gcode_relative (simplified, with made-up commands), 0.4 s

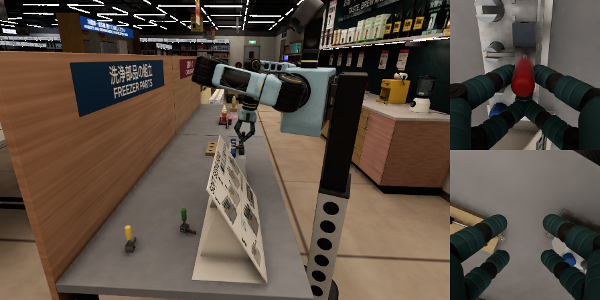R 381 -279 1120, 0 0 -100, -76 65 0, 30, tips 19 -23 131, 19 23 131, -19 23 131, -19 -23 131. L 309 -12 1026, 12 6 -99, -91 -39 -13, 9, tips 19 12 130, 19 -14 130, -19 -4 130, -19 5 130. Base. Camera -110 1039 1375, 41 -84 -34, -90 -44 2

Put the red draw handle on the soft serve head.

T1 G91 G1 X0.0 Y0.0 Z0.0 A0.0 B0.0 C0.0 S29.9
T2 G91 G1 X2.7 Y0.5 Z-2.1 A-1.7 B3.5 C-0.3 S0.0
